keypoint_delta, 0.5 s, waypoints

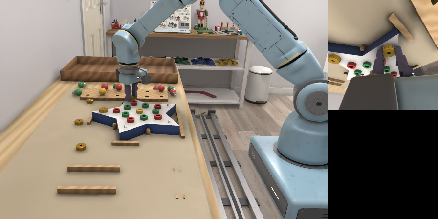R -109 359 966, 0 100 0, 56 0 83, 23. Base. Camera 1181, 1 38 92, 100 -3 0

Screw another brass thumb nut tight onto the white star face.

R496501512503500539494500461
